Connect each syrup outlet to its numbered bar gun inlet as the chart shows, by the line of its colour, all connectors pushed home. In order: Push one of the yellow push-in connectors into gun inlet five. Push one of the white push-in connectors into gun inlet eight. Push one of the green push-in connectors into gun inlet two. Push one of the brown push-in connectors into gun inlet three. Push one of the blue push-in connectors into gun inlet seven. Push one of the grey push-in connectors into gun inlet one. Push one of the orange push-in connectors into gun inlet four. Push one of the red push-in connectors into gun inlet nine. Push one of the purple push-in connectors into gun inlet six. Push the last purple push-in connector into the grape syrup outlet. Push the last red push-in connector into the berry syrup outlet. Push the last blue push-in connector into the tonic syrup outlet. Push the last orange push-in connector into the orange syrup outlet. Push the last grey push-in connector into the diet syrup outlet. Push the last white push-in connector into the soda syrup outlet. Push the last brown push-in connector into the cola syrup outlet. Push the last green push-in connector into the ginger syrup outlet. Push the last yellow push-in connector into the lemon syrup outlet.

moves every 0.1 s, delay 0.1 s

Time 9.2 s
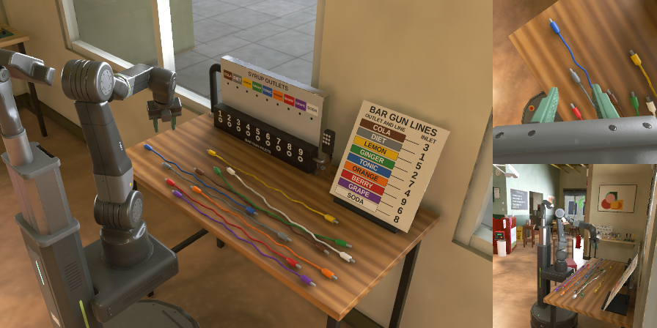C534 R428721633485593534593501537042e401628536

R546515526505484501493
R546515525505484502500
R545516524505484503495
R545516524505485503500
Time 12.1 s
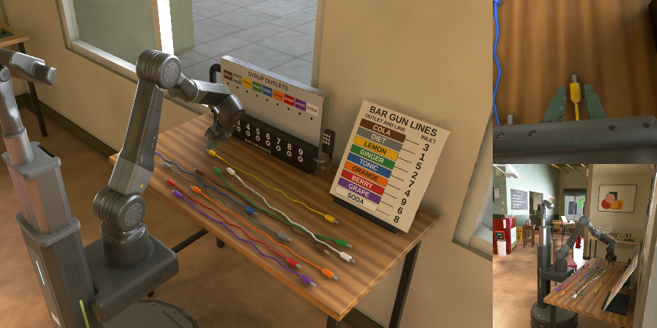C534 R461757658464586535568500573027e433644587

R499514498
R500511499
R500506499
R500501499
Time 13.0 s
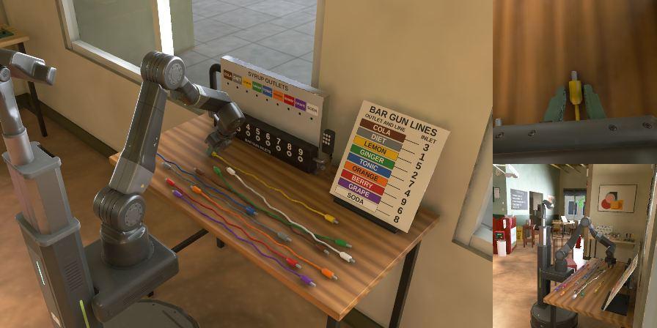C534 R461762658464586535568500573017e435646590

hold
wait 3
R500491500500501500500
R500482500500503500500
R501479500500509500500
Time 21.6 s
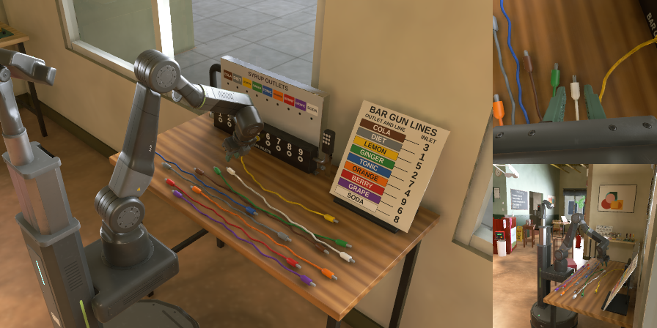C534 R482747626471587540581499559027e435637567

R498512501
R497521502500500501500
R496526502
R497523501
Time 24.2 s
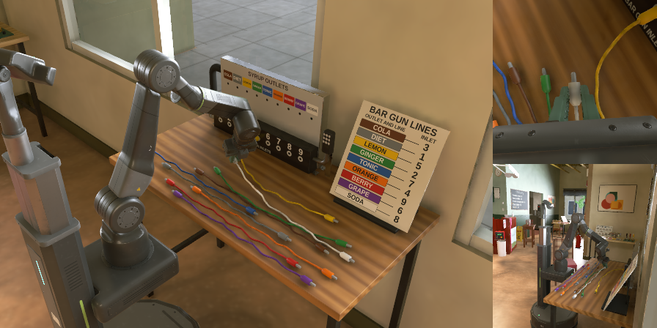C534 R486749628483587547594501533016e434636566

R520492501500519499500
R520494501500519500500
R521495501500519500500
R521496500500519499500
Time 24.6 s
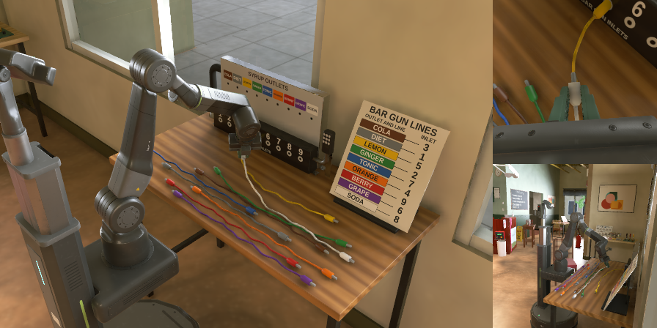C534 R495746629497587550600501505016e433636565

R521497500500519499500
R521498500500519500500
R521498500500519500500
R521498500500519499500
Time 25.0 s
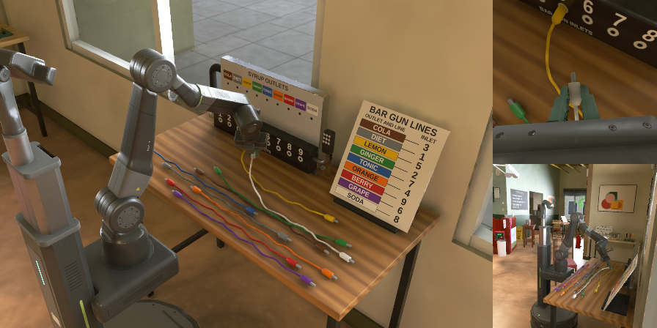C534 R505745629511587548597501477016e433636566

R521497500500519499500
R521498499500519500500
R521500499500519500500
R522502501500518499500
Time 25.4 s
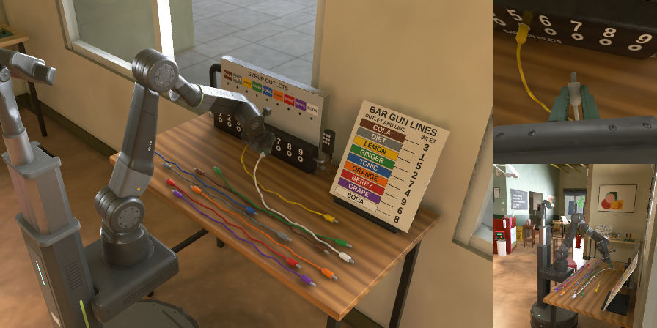C534 R514744629524587543587501450016e435637568

R525508505500516499500
R527515508500513500500
R521517508500508500500
R513514507
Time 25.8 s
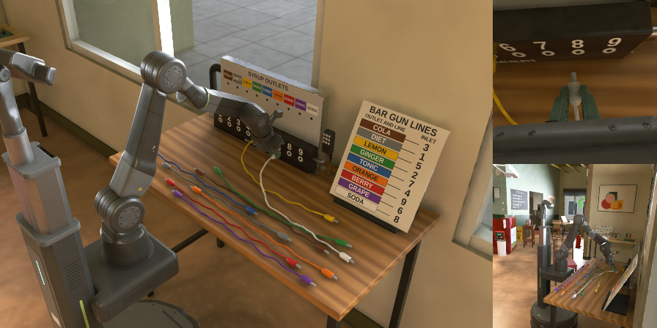C534 R525749632533587537574500433016e442642575

R505507504
hold
hold
hold
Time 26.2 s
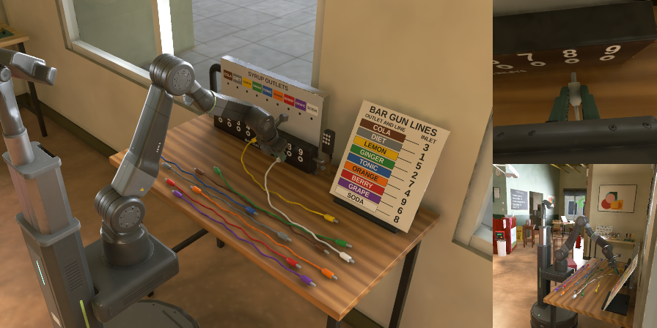C534 R527752634534587537573500432016e444644577

hold
R502500503
R505499507500501500500
R507499508
R507499507
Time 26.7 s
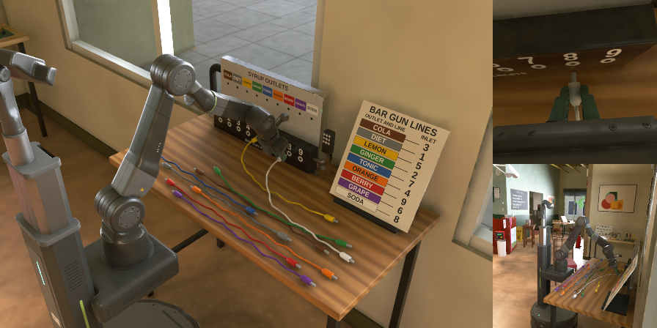C534 R529752636534587536573500431016e445645578

R506499506
R506499506
R506499506
R507499507
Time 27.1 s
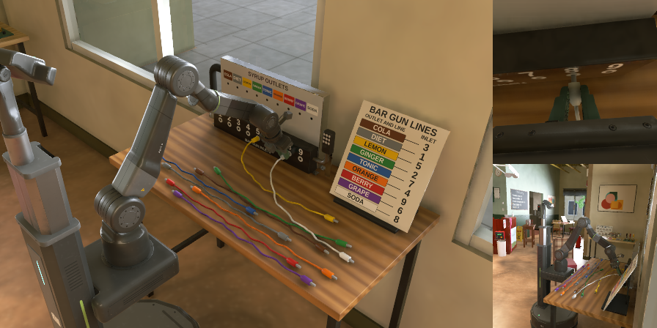C534 R532752638534587536573500431016e447647580

R507499508
R506499507
R506500507
R503500504
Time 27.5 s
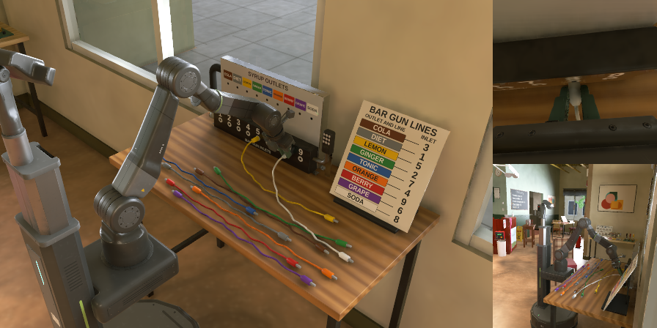C534 R533752640533588535573500431016e448648581

R500499500
R498499498
R497499497
hold
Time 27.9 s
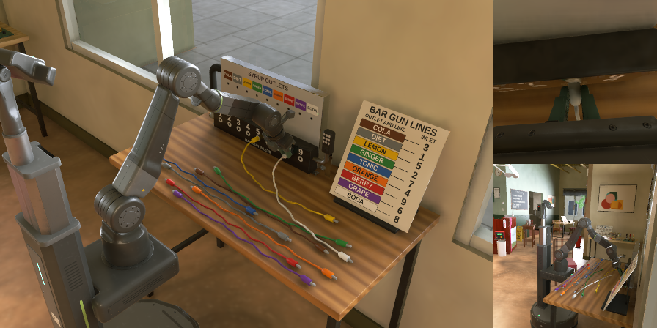C534 R533752640534587536573500431016e447647581

hold
R498499499
R499499499499500500511
hold
hold
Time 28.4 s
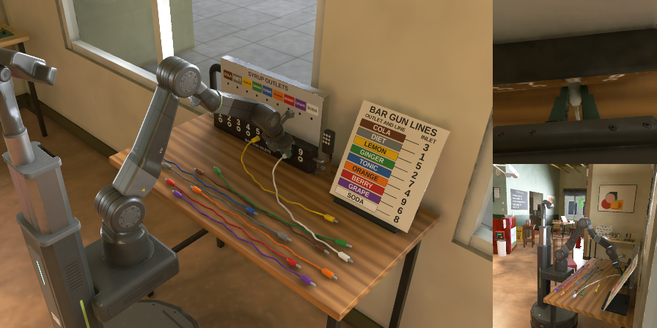C534 R533752640534587536573499431016e447647581

hold
hold
R499499500
R499498500
R497492497
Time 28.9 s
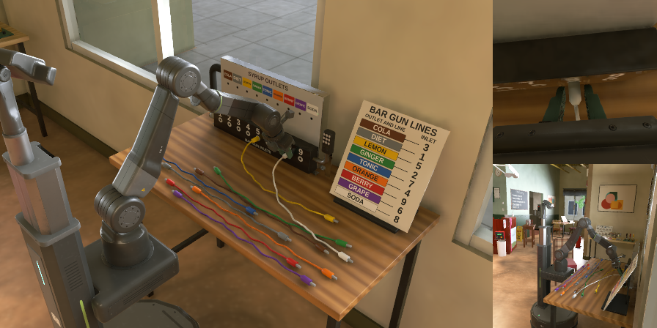C534 R533752640534587536573499431027e447647581

R492484494501499500500
R482475490501496500500
R472473488500491500500
R468480490500486500500
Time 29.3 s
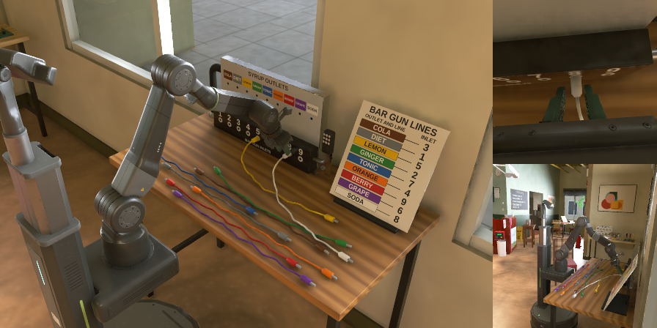C534 R528744637533587538576500435027e440641574

R469492494500482500500
R470499496500481500500
R470500496499481500500
R470499496500481500500
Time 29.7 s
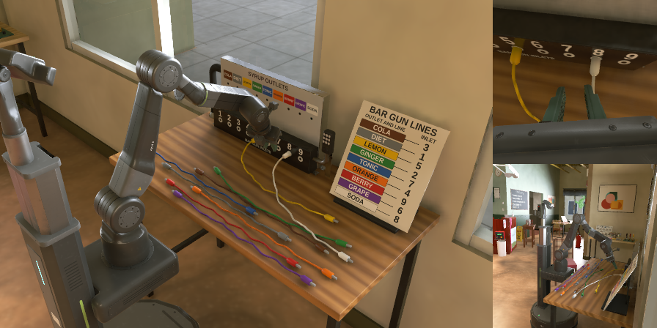C534 R515741634522587545590499456027e434637569

R469500496500481501500
R469499496500480501500
R469500496500480500500
R470500495500481500500
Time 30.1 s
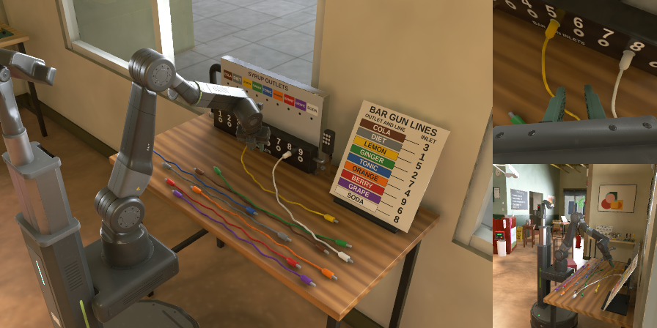C534 R502741632508587549599500484027e431635565

R470500495500481501500
R469500495500481501500
R470500495500481500500
R470501495500481500500
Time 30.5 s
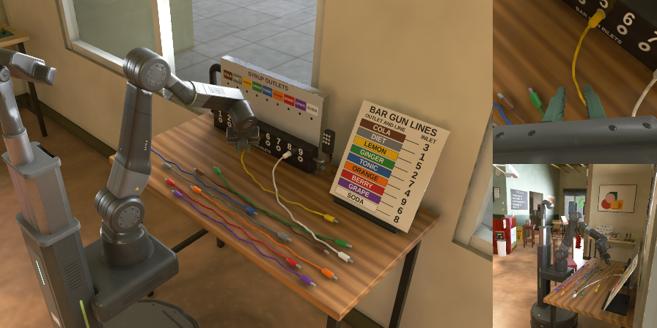C534 R489741630494587549599500512027e428634563

R469503494500481500500
R468506494500481500500
R469509493500482501500
R475510495500488501500
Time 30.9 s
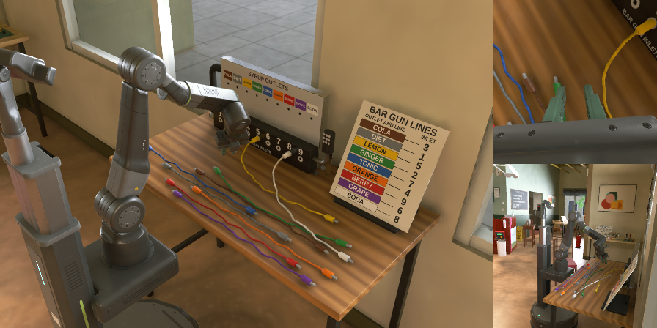C534 R475744628481587546592499540027e426633562

R481510496500494500500
R490506498
hold
hold
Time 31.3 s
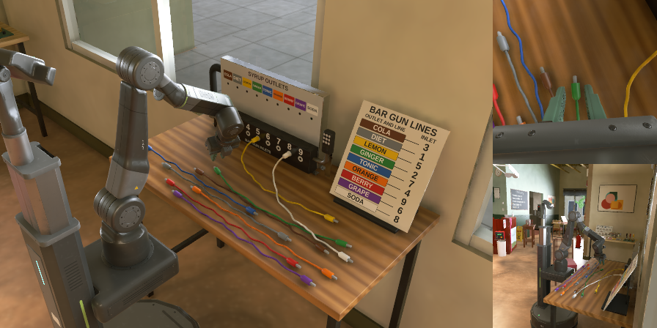C534 R469747626477587544588500548027e425633562

hold
hold
R499505500
R498512500
R499520501
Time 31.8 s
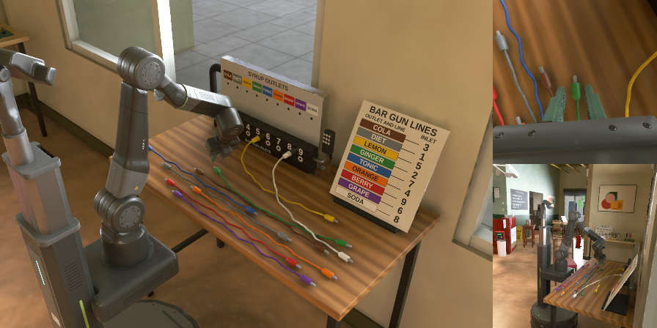C534 R469750626477587544588500548027e426634564

R499525502500499500500
R499523501
R499517500
R499512499
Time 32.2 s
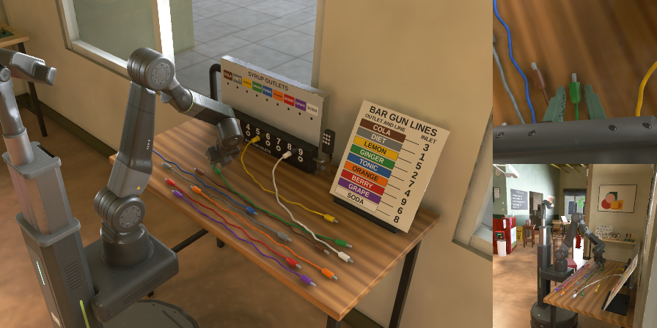C534 R469759627476587544587500548027e432636569

R499510499
R500506500
hold
R499499499
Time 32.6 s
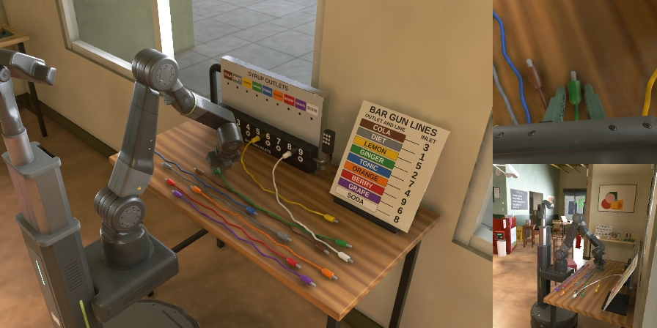C534 R469762627476587544588500548027e433638571

R499499499500500500473
hold
hold
hold
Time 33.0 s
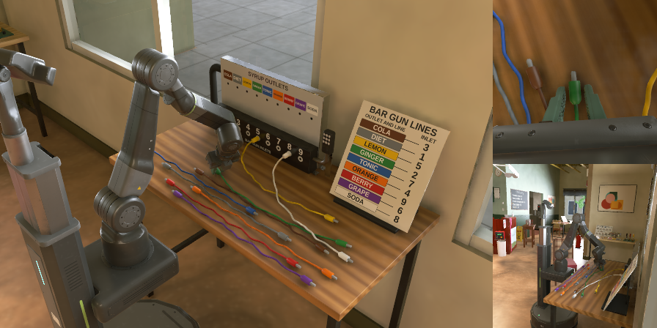C534 R469762627476587544588500548023e433638571

hold
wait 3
R499492500
R499483500500501500500
R499472505500506500500
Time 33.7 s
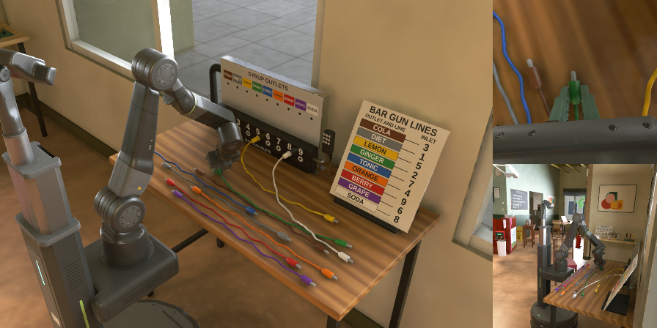C534 R468760627476587544588500548016e431636569

R499467511500512500500
R499471518500515500500
R499480523501517500500
R498488526501518500500
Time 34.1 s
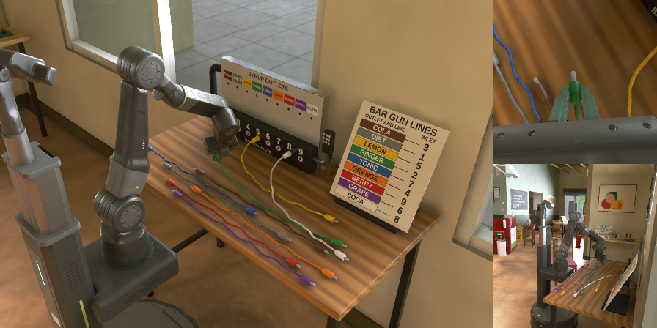C534 R468748633484587547595500532016e423633564

R497493527500518500500
R497496528500518500500
R498498529501518500500
R498498529501518500500
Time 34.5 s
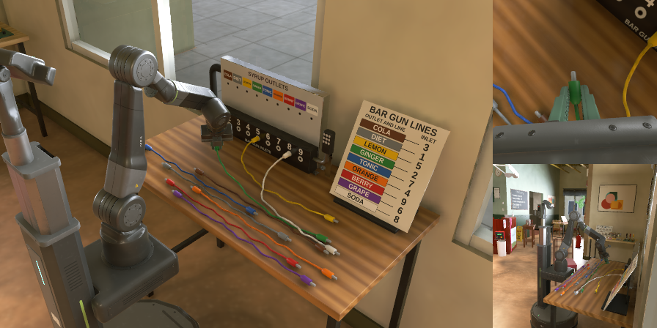C534 R467745645497587550600500505016e419633567

R498498528500518500500
R498497528500518500500
R498497528501519500500
R497498527501519500500
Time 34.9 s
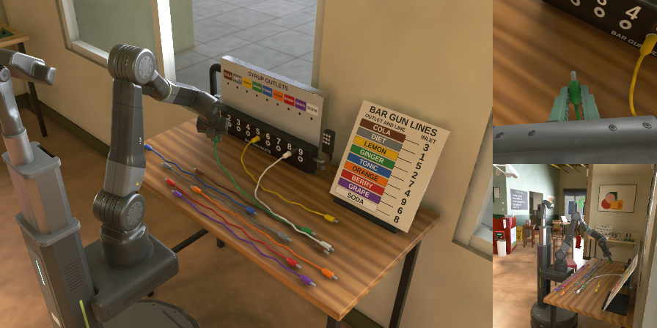C534 R466745658511587549598500478016e416634573

R497498527501518500500
R497497527500518500500
R498497527500518500500
R498498527501519500500
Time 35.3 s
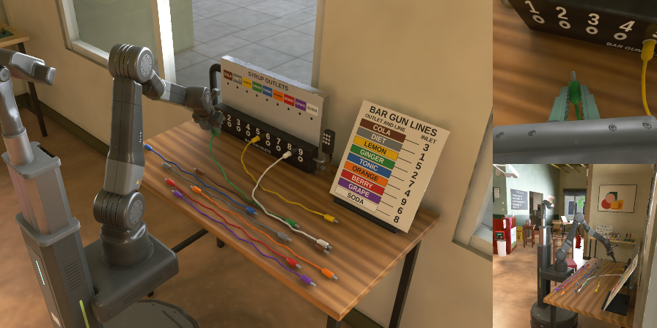C534 R465744670524587544588500453016e414637582

R500501529501518500500
R503510532500514500500
R506517533500510500500
R507518524501505500500
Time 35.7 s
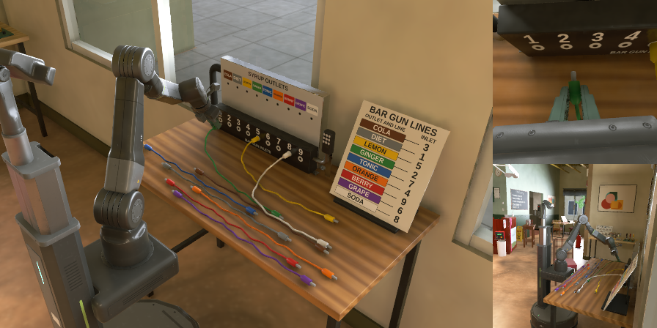C534 R465747684533587537575500434016e415645595

R507514511
R504507503
hold
hold
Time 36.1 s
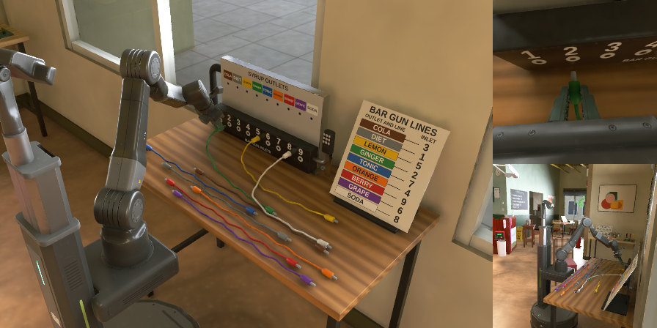C534 R467752689534586537573500432016e416648600

R500499498
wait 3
R501499498
hold
hold
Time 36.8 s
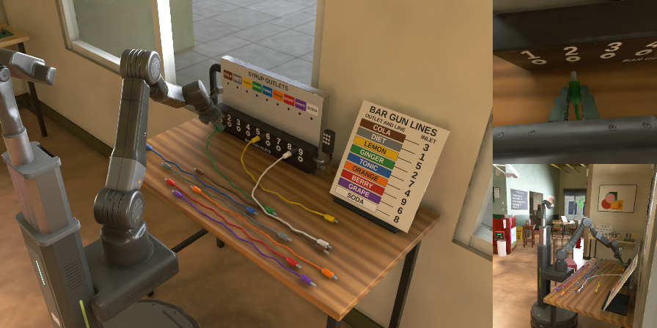C534 R468752689534586537573500432016e416648600

hold
R504498503500501499500
R508498507
R508499508
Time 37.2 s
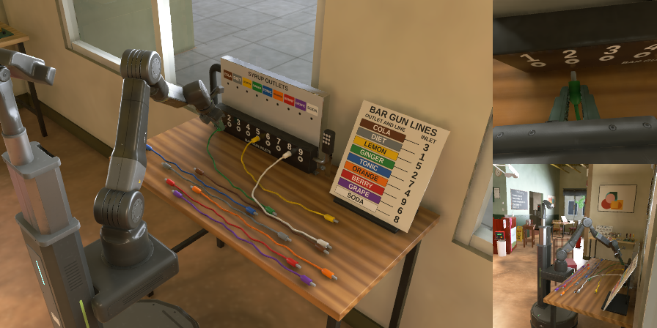C534 R469752690535586537573500431016e417649601

R507499506
R507498506
R507498506
R507499506
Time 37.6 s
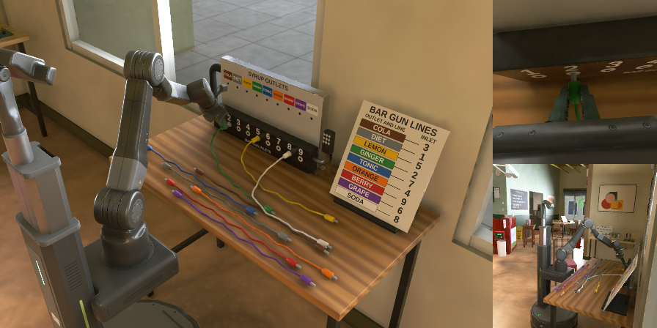C534 R472752693535586536573500431016e418650603

R508499507
R507499506
R508499507
R507499506
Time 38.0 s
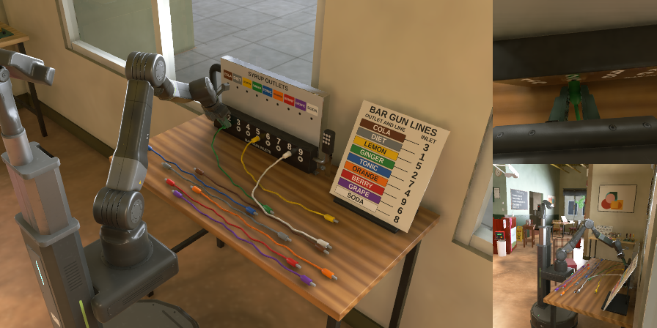C534 R474752695534587536573499431016e419652605

hold
R502498501
R499499498
hold
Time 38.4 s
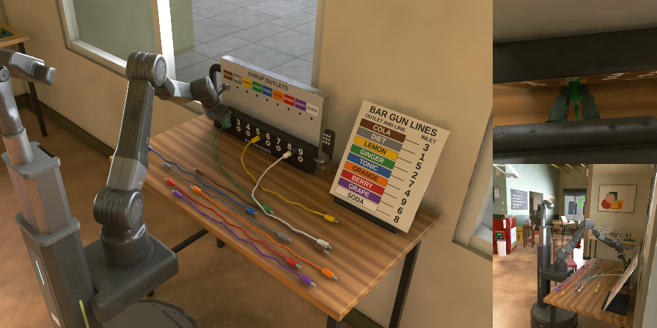C534 R474752695535587536573500431016e419652605

R499498497
hold
hold
R500498498
R501498499500500500511
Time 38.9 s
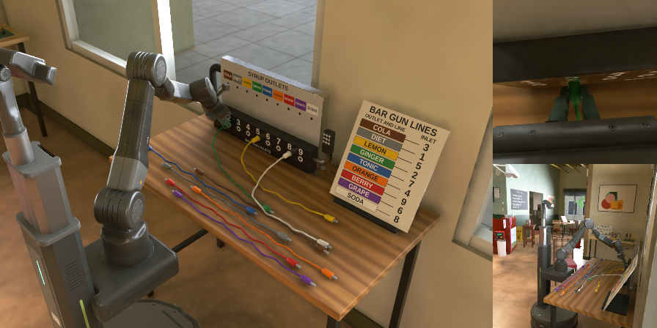C534 R474752695535586537573500431016e419651604

hold
hold
hold
R500498499
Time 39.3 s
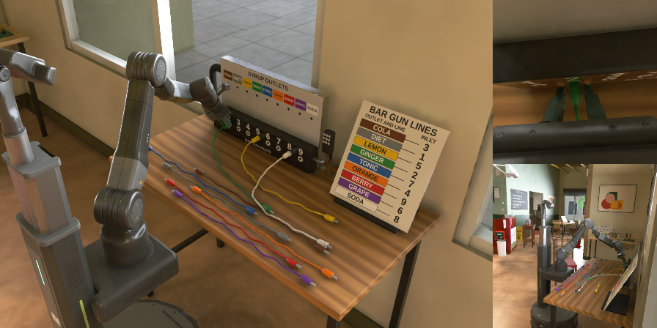C534 R474752695535586537573500431027e419652604

R497492496
R494483492500499500500
R489475482500496500500
R486473473500491500500
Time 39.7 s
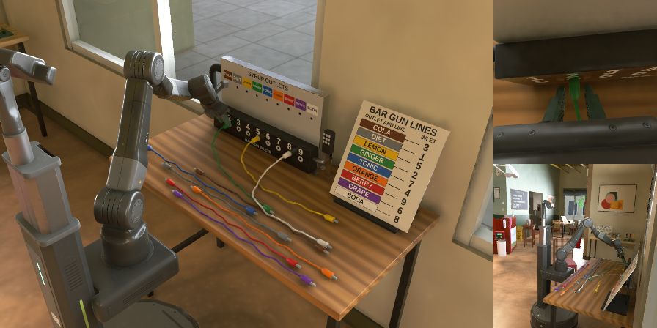C534 R472745692534586537574500433027e417647599

R487481470500486500500
R491492472500482500500
R493498474500481500500
R492499474500481500500
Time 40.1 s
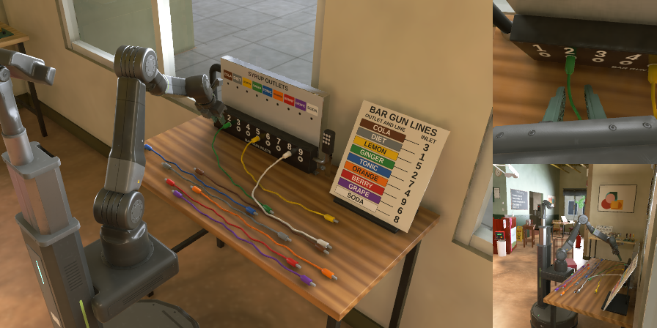C534 R467741680524586545588499453027e416639586

R492499474500481500500
R492500474499480500500
R492500474499480500500
R492499474499480500500
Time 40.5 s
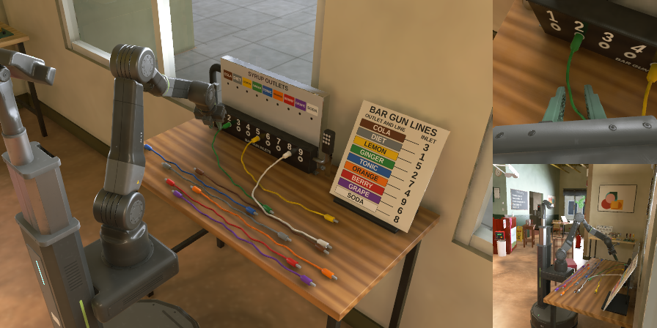C534 R464741669510586550598499481027e416636577

R492499473500480500500
R492500473500481501500
R492500473499481501500
R492500473499480500500
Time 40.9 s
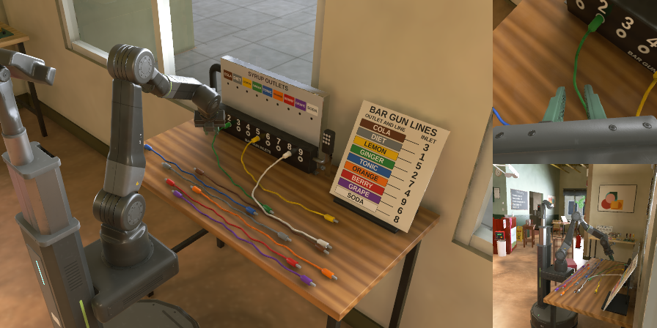C534 R461741657495586550600500509027e417633570

R492500473500480500500
R492500473500480500500
R492500473499480500500
R492500472499480500500
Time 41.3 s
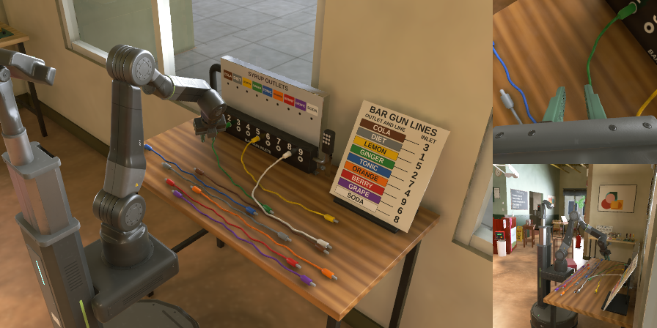C534 R458741646481587546592500538027e418632565

R492501472500481500500
R493503472500481500500
R493506470499481500500
R492509469499482500500
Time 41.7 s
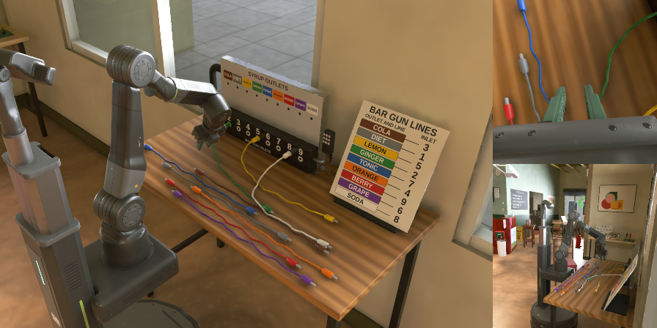C534 R455743633469587539577500563027e419632563

R493511474500488500500
R496511481500494500500
R498507490
R499502497
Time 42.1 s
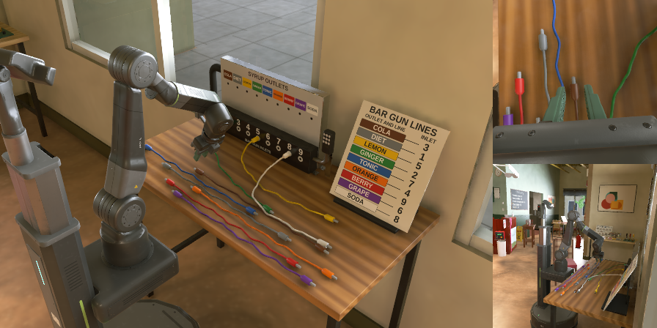C534 R453747625464587535569500572027e420632562

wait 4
R499500500
hold
hold
hold
R499505500
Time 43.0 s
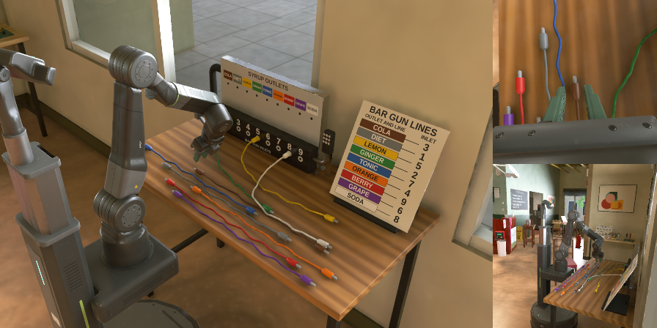C534 R453747625464587535569500572027e420632562

R499512500500499500500
R499521501
R498525501
R498523501
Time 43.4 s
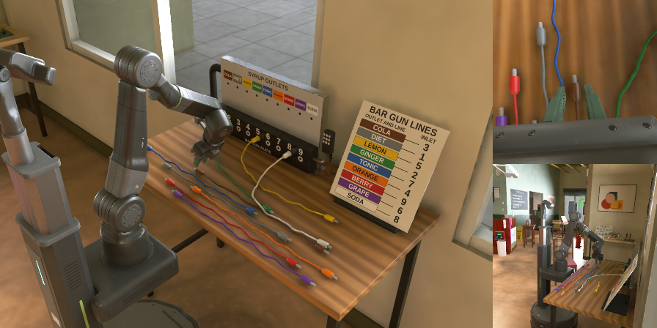C534 R452755626464587534569500573027e425634567

R499517500
R500513499
R500510499
R499505499
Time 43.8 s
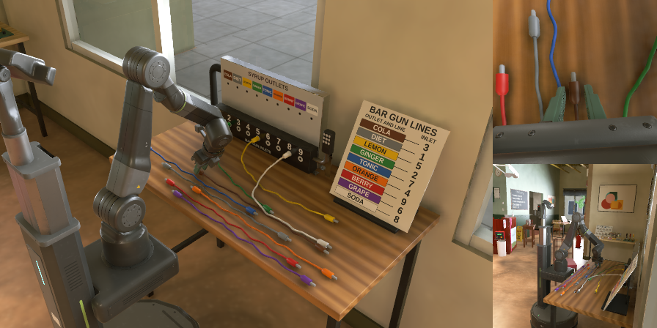C534 R452762626464587534569500573027e428636571

R499501500
hold
R500500500500500500473
hold
hold
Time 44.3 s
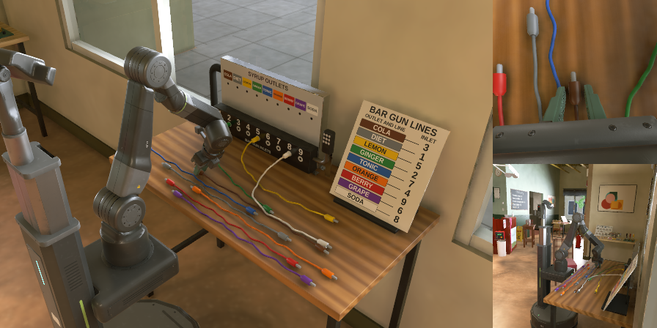C534 R452762626464587534569500573027e428636572

hold
hold
hold
hold
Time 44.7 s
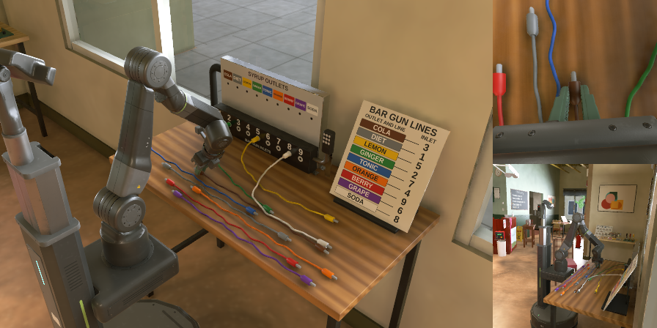C534 R452762626464587534569500573016e428636572

hold
R500492499
R500483500500501500500
R501474503500506500500
R502471507500512500500
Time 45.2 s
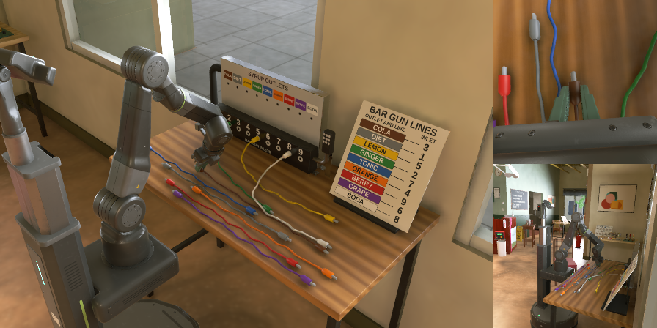C534 R452756626465587535572500570016e425634567

R504474511501516500500
R506481515501518500500
R508487518500518500500
R508491519500518500500
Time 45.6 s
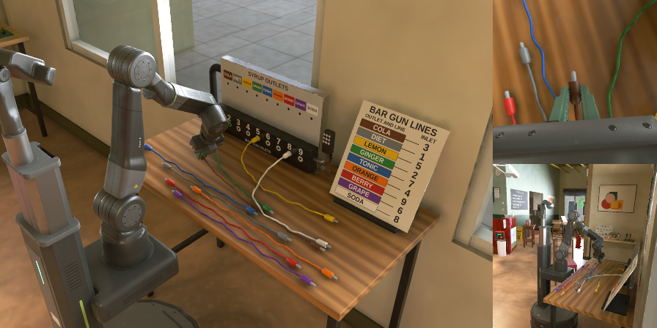C534 R455747633475587543587500550016e419632562

R508494520500518500500
R509496520501518500500
R509497521501518500500
R509498520500518500500
